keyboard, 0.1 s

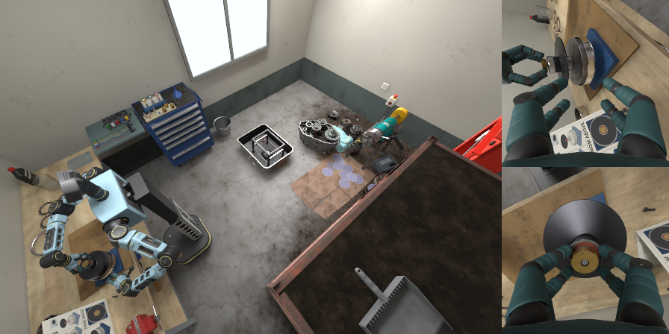R -1103 1260 114, 0 100 0, 30 0 -95, 36, tips 19 -25 131, 19 26 131, -19 26 131, -19 -26 131. L -901 1305 44, -83 48 29, 46 88 -13, 48, tips 19 32 131, 19 -32 131, -19 -32 131, -19 32 131. Base. Camera 2365, -4 84 54, 100 5 0

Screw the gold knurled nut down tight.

R> r1 s1 q13 L> x1
